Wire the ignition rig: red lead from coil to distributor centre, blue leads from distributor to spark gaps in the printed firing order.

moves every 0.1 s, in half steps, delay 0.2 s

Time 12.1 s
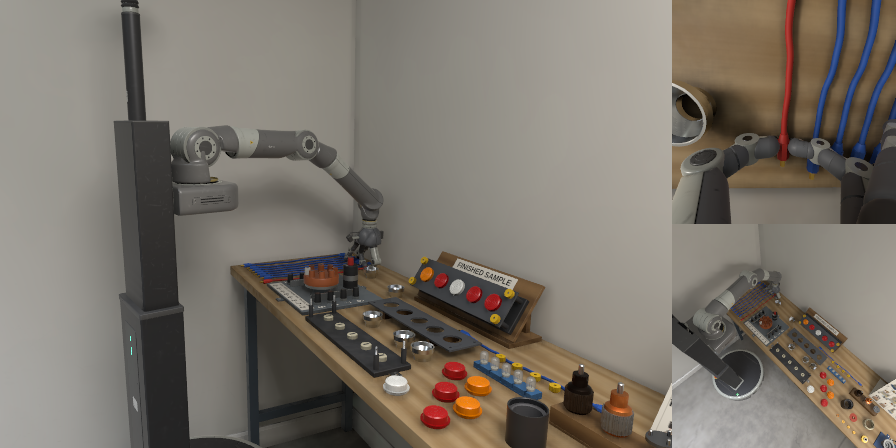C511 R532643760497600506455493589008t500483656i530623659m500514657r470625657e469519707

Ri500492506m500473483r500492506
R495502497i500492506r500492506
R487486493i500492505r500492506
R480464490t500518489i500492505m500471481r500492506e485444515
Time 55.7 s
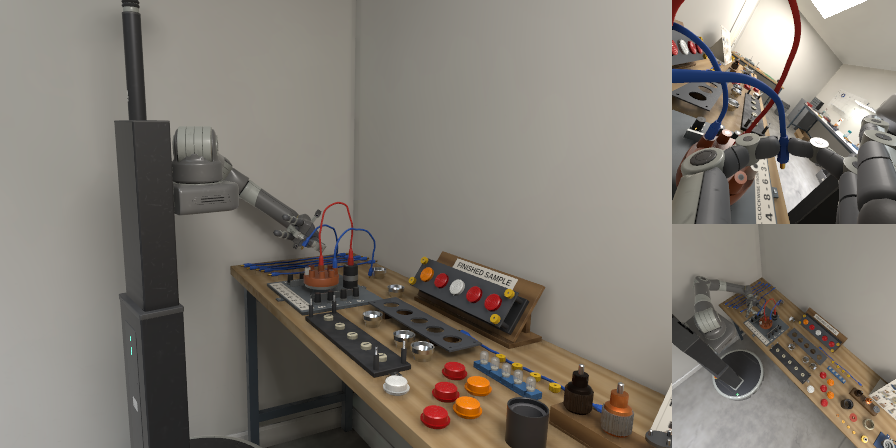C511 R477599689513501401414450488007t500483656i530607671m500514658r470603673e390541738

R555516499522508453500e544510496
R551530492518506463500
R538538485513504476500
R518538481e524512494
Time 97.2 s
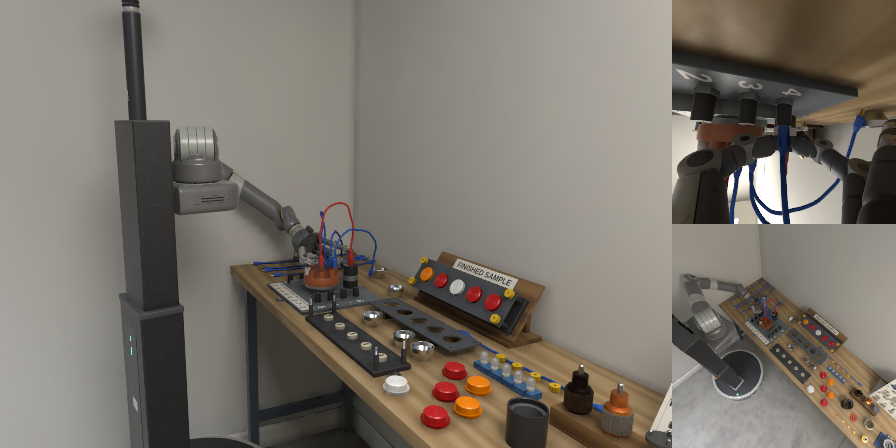C511 R491627715559551437573499568017t500479658i530624658m500519660r470622660e374533737

R479462524525510505500t500499500
R481458525536520495500
R483456525542530486500
R485456526543536480500
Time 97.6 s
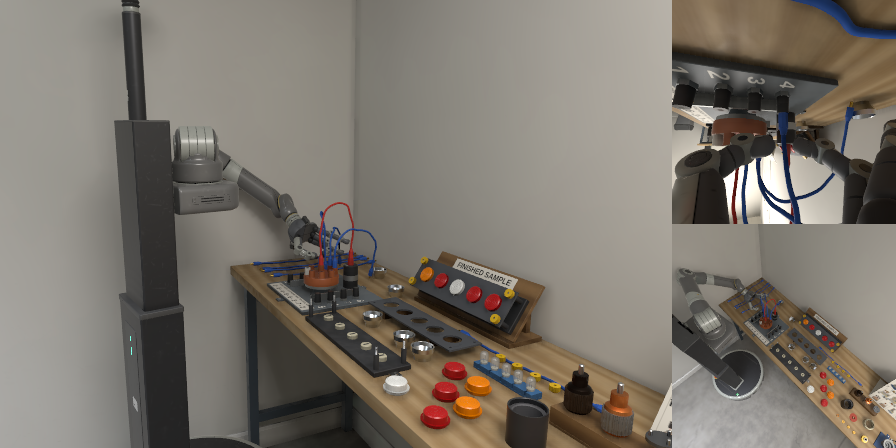C511 R486621721555559441576493565021t500477658i530624657m500521660r470624657e371522737

R485458526539540477500
R483456525537542477500
R482452527539542479500
R482450527539542479500
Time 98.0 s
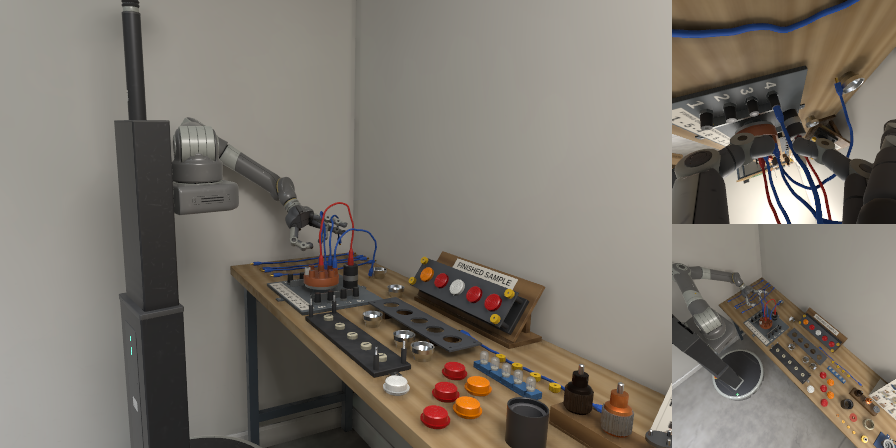C511 R481610727550570448587462531021t500477658i530624657m500521660r470624657e368510736

R482446529537544479500
R479446533535546480500
R480446531534546482500
R480446531534546482500
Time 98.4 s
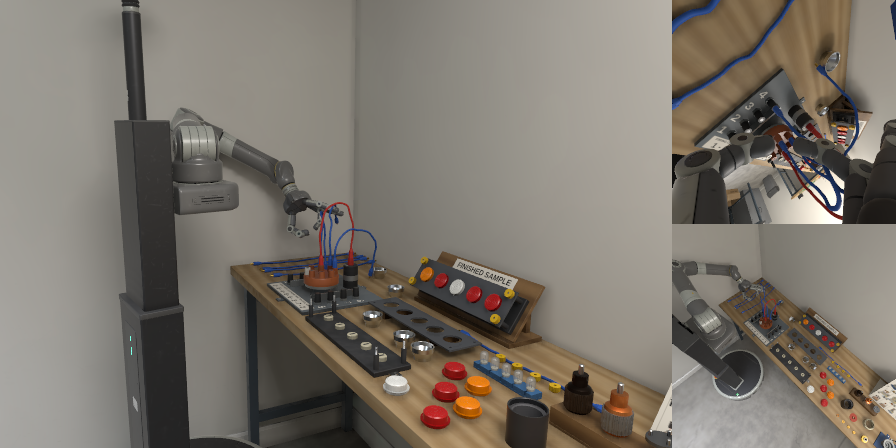C511 R477598734545576454582444488021t500477658i530624657m500521660r470624657e364501734

R480448529534548482500e484474487
R480450527532548484500e486476487
R479452524531550486500e490474488
R478458518529550485500
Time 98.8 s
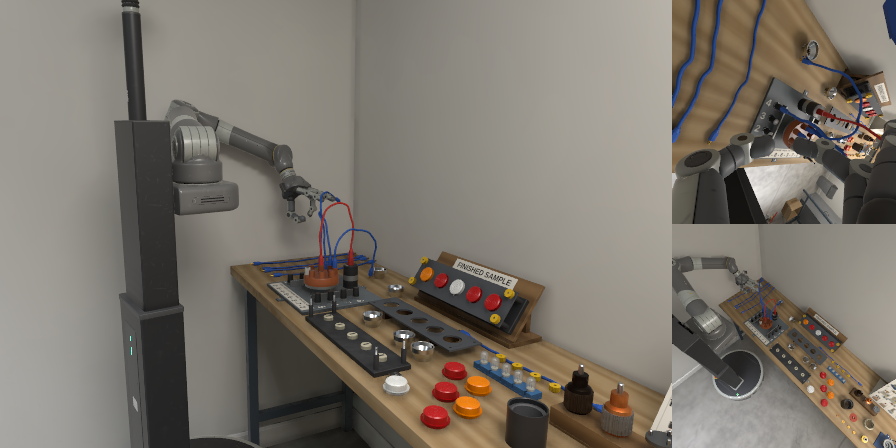C511 R472587741540582460562443445021t500477658i530624657m500521660r470624657e361494731

R475468511529550487500
R473480503529552487500
R471490492527552489500
R467500481526552491500
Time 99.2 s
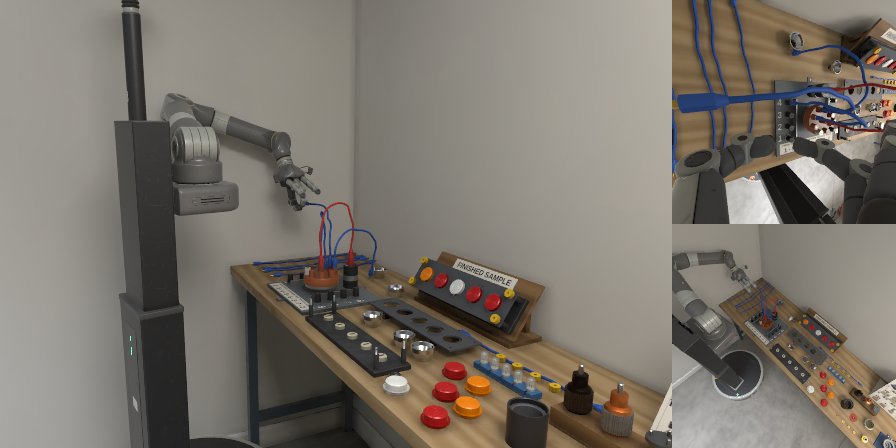C511 R467578745534587466528456415021t500477658i530624657m500521660r470624657e358489728

R465508473526554491500
R462518468526556491500
R460524464524556493500
R461526460522554494500
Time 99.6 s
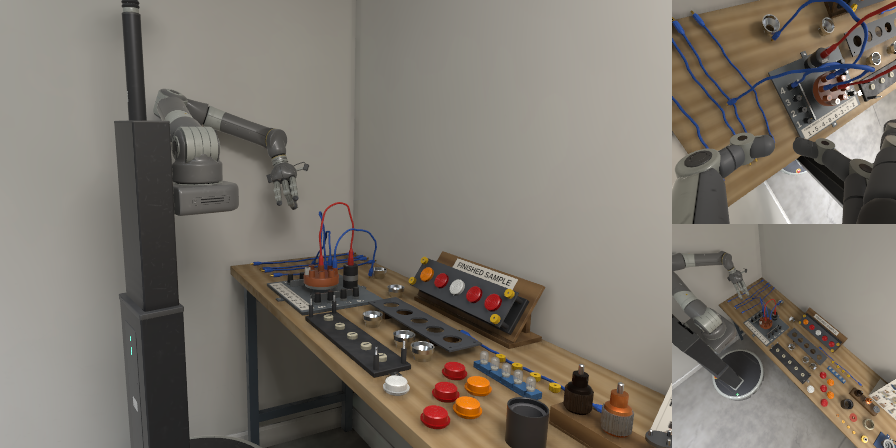C511 R460579741529591471492472404021t500477658i530624657m500521660r470624657e353485724

R461526460522554494500e475496483
R461526460521556496500e478496486
R463528460521558496500
R465530462519556498500
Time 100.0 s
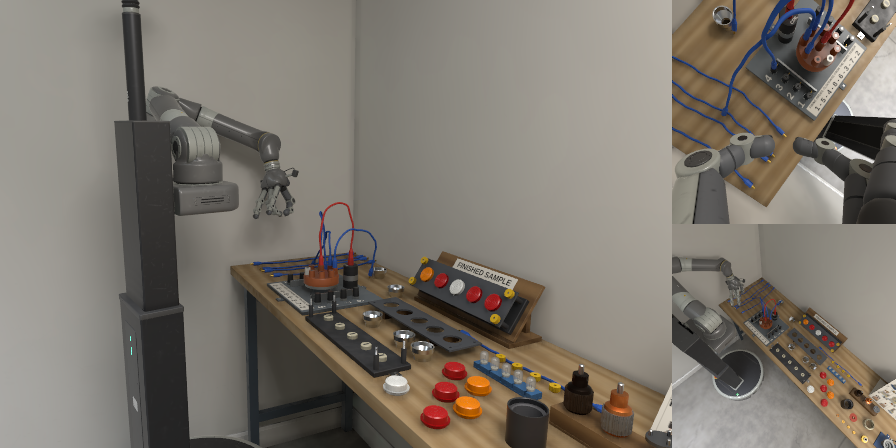C511 R450585731522595477446493416021t500477658i530624657m500521660r470624657e347484720

R468532467518556500500
R474534475518558500500
R479536482516558501500e509500506
R488540489514558501500e520504514
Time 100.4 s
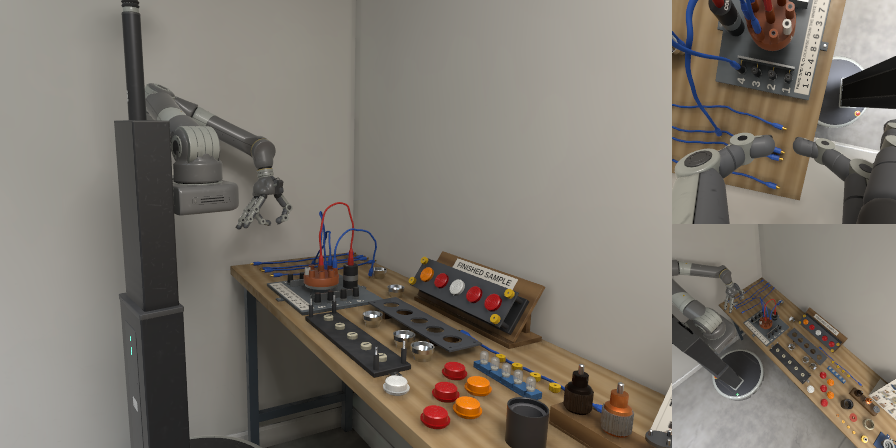C511 R442592724516597484415505448021t500477658i530624657m500521660r470624657e344481717

R496544499514558501500e533502521
R502548509514558503500e542504527
R507550514513560505500e549510532
R511552518513560505500e555512533
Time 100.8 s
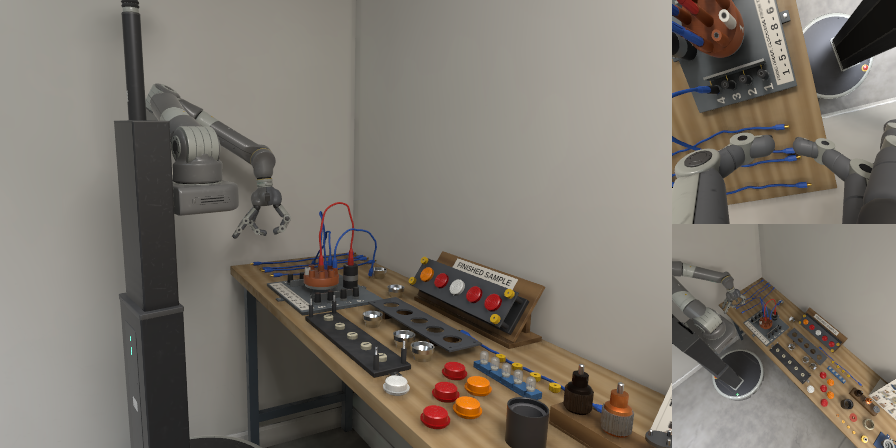C511 R440602723509599489401509492021t500477658i530624657m500521660r470624657e348482720

R512552521511558504500e555514531
R514548521509558504500e551516529
R514544521509560504500e550514524
R511544518507560504500e547512522
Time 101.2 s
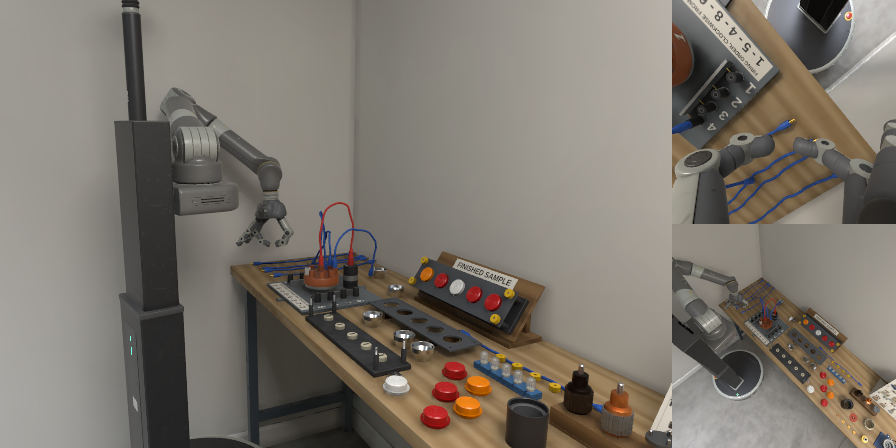C511 R442614727503600495408505539021t500477658i530624657m500521660r470624657e359485727

R509542514505560503500e541514518
R509538514504560501500e536514515
R508538512502558500500e532516513
R506540511500552500500e528520512
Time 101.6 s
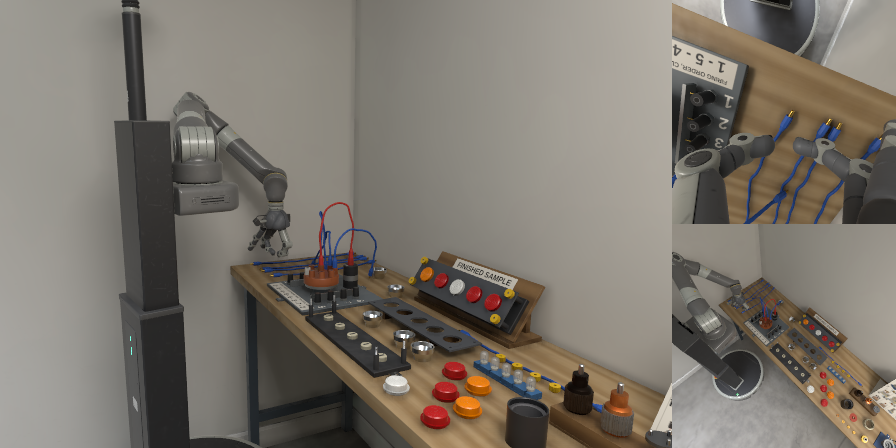C511 R444622731500600499431501573021t500477658i530624657m500521660r470624657e369488732

R505542507500544500500e522524513
R503542505500526500500
R500540500500510500500
R500524498
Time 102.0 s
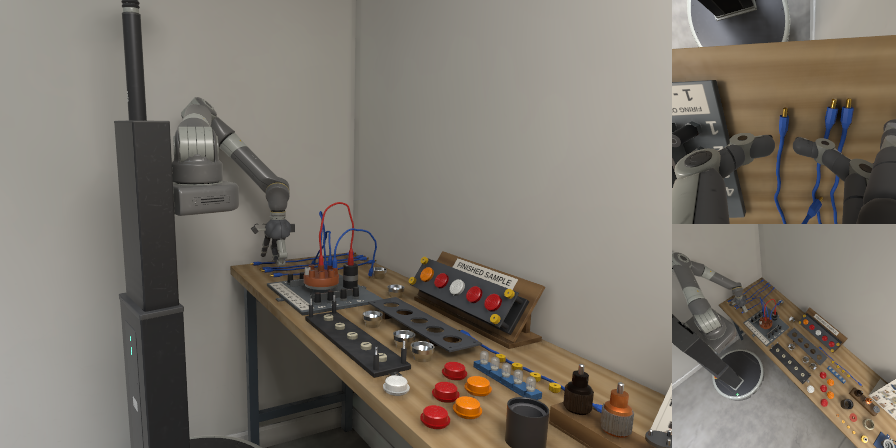C511 R445633733499600499468501595021t500477658i530624657m500521660r470624657e376493735

hold
hold
hold
hold
R502510500502500498500
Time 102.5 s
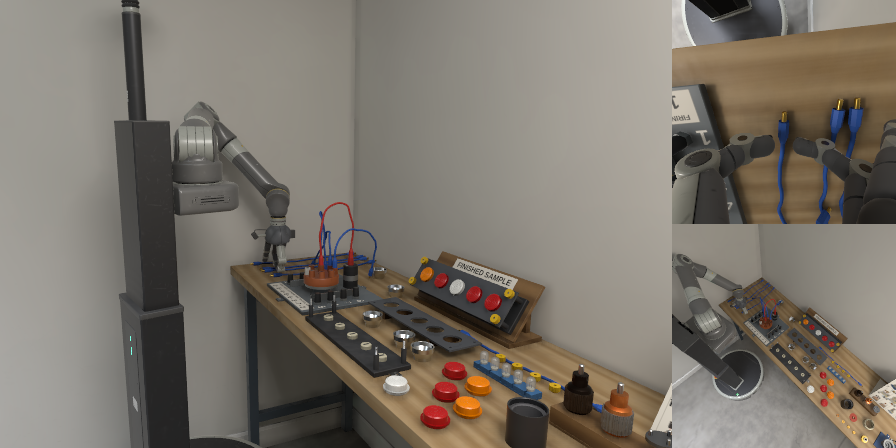C511 R446637733499600499470501596021t500477658i530624657m500521660r470624657e378496736

R502522500
R502526500
R502524500
R500522500e497522504
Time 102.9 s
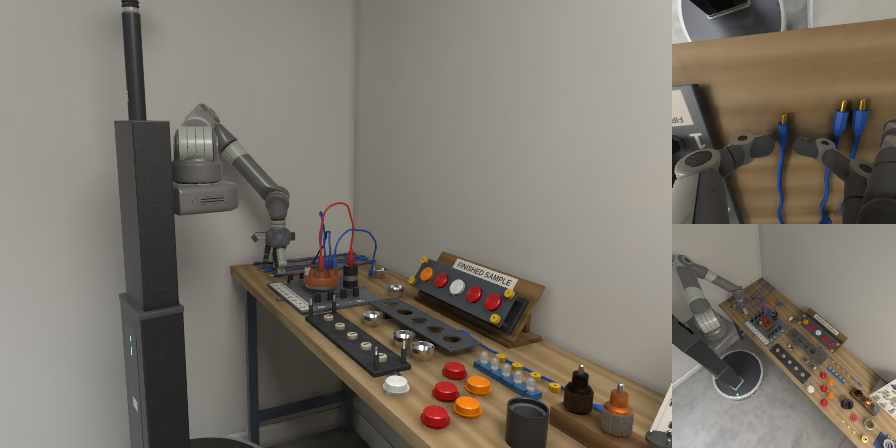C511 R446640733500600500470500595021t500477658i530624657m500521660r470624657e378498737

R498516500t500505500m500496500
R498508500m500495500
R498508500
Rt500503501m500496501
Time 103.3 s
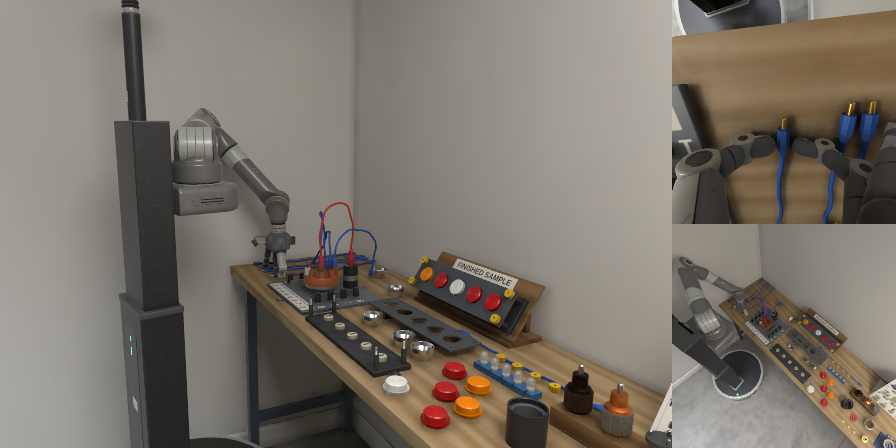C511 R446643733500600500470500596020t500477658i530624657m500520660r470624657e378502738

Rt500503501m500496501
Rt500501499i500499500m500496498r500500501
Rt500508495i500496503m500485491r500497503
Rt500515490i500493506m500475483r500493506
R498504502t500517490i500492506m500473482r500493506
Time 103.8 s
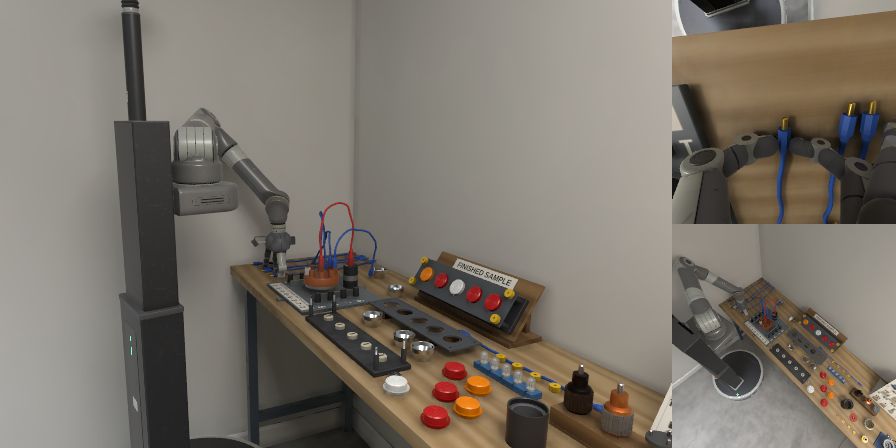C511 R446643733500600500470500596011t500481657i530624658m500516660r470625657e378502738

R498500502t500518491i500492506m500473483r500492506
Ri500492506r500492506
R499500496498498498500i500492506r500492506
Rt500517490i500492506m500472482r500492506
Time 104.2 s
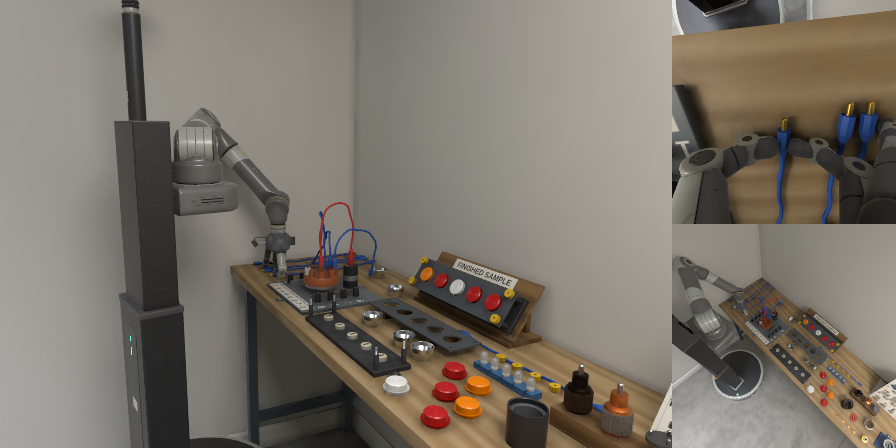C511 R446644734500600501470499596008t500483656i530619661m500514658r470620661e379502738

hold
Ri500492505r500492505
hold
R499502496i500492505r500492505
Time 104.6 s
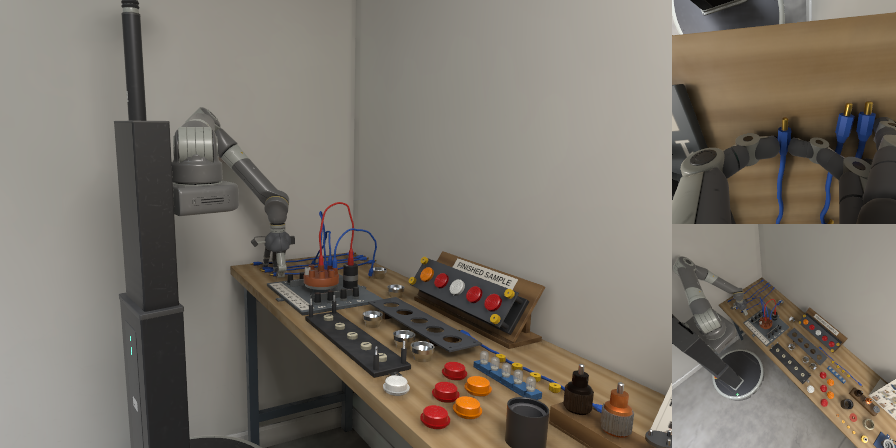C511 R446643734500600502470498595007t500483656i530616664m500514658r470616664e378502738

R499488496i500492505r500492505
R499468494t500518490i500492505m500471481r500492505
R492446488i500492505r500492505
R484432480i500492504r500492505e471444480
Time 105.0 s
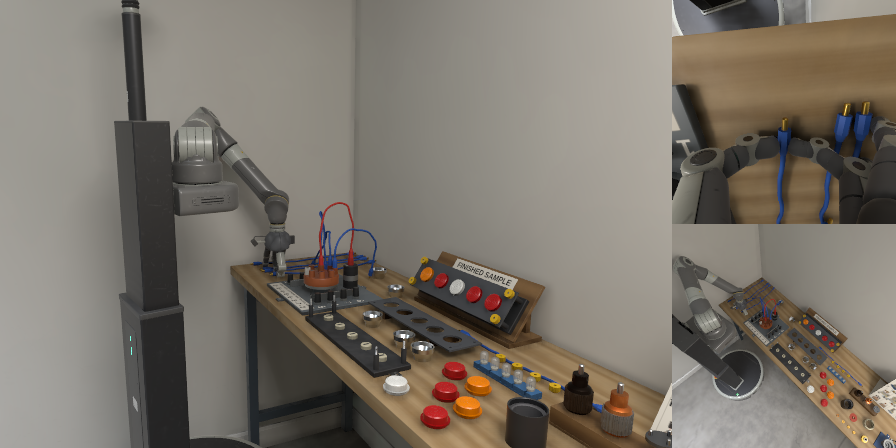C511 R445642734500600502470498595007t500483656i530611667m500514658r470610668e378500737

R467424463i500493504r500492504e457434471
R456418444i500494504r500492504e455424460
R465412438e462420456
R486404438i500494503r500496502e475420452
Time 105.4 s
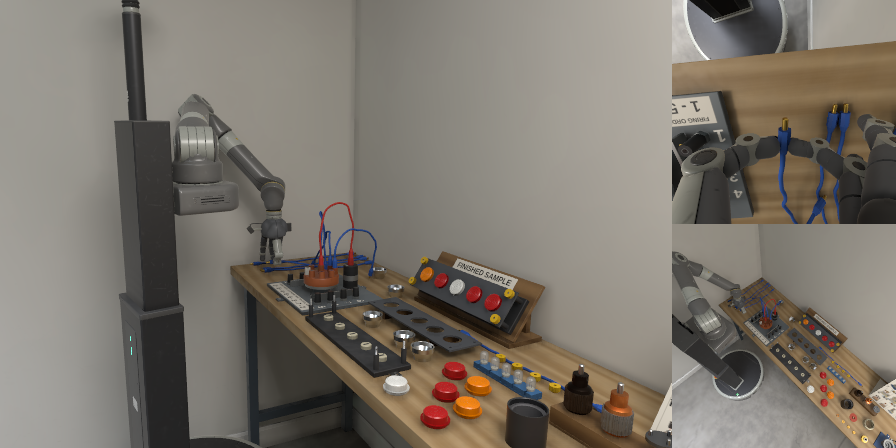C511 R441628729501600501470499595007t500483656i530601672m500514659r470600674e372488733

R511400445e493424454
R530398451500500502500e506430458
R540396455504500503500e514432458
R544398456508498502500
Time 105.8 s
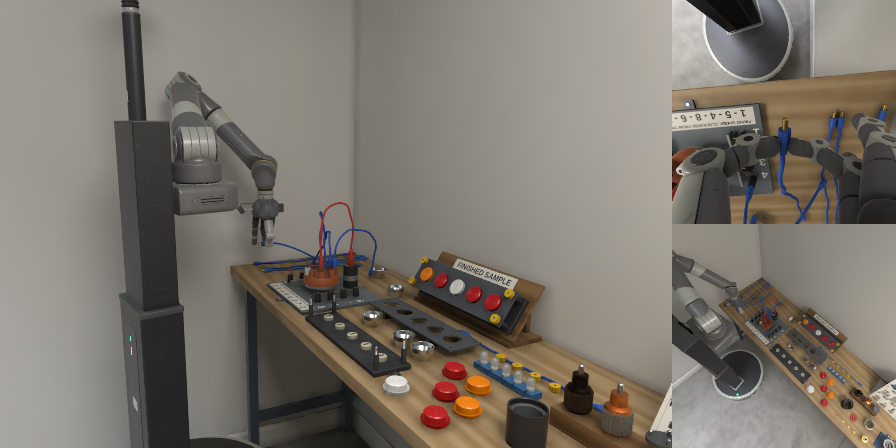C511 R438607716501600501469499595007t500483656i530595676m500514659r470595676e366470722

R544398454514490503500
R546396454520482502500
R548396454528474502500e556424436
R546400452535466501500e565426429
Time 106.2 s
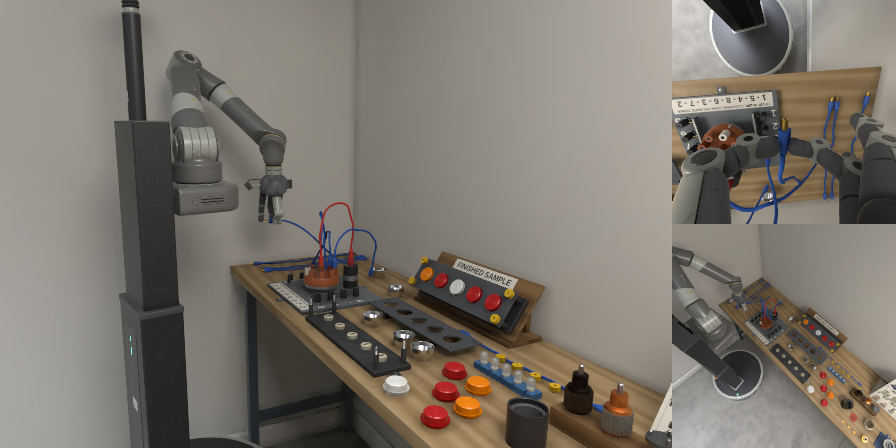C511 R447584706499600509466491594007t500483656i530594676m500514659r470595676e371453711

R544402452540460496500e570430416
R544408452540458492500e569436408
R541432459535464489500e570448414
R537456467531472490500
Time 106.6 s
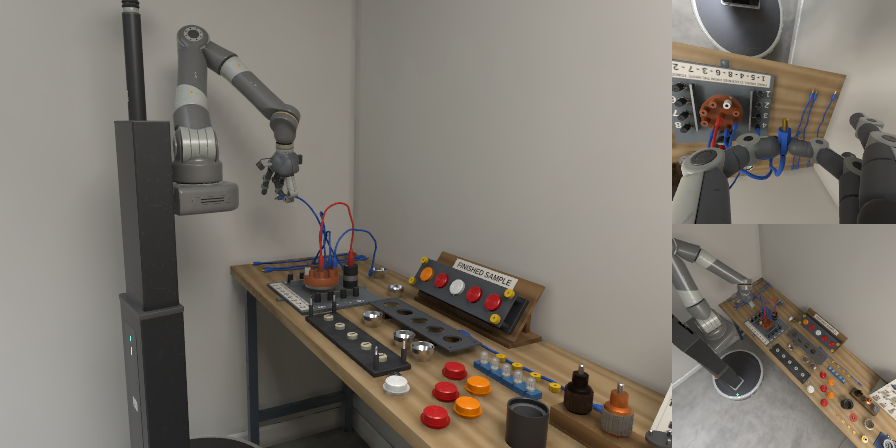C511 R455564698494595530448472580007t500483656i530594676m500514659r470594676e385436694

R534470472526474491500
R525488478520480492500
R517504485514490493500
R514510491509492494500
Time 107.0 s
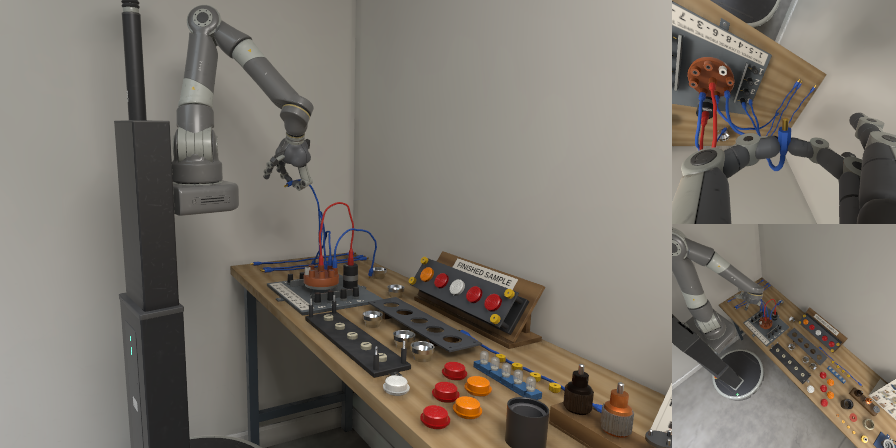C511 R464550689489584553425458551007t500483656i530594676m500514659r470594676e401426675

R514510493509492494500
R516512491509492494500e545514519
R515512489511492494500e549520530
R512512490511492496500e551522529
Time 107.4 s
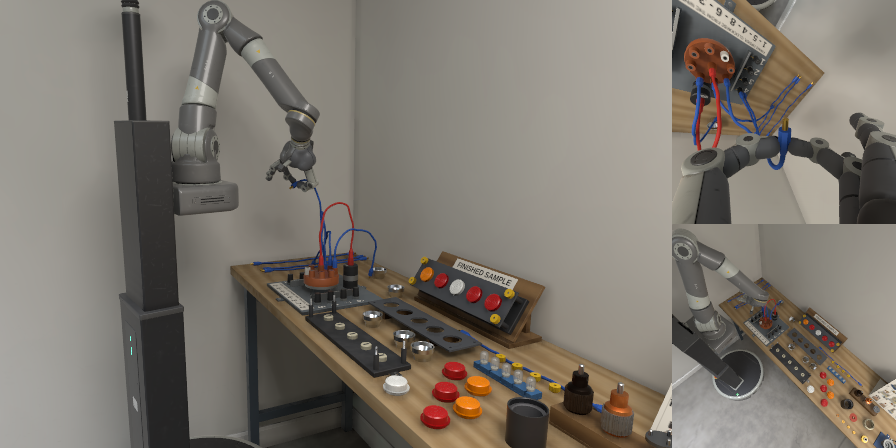C511 R467551687489579560420457541007t500483656i530594676m500514659r470594676e411425669

R514512491511492494500e554524527
R519522487514490491500e576538538
R524536484518488489500e604558543
R526544483520486490500e615572535
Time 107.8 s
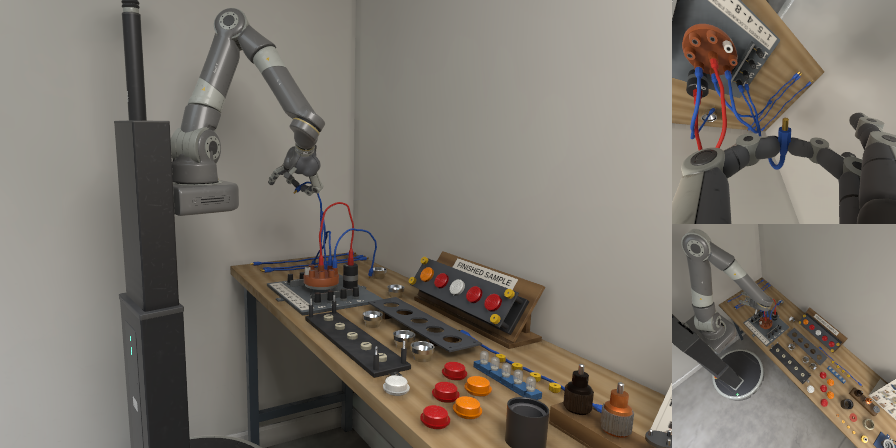C511 R470554685488574566415457532007t500483656i530594676m500514659r470594676e422430675

R526544481521486488500e609572516
R529546479523486486500e606570491
R531554478525486485500e610574469
R535560478526486483500e607580456
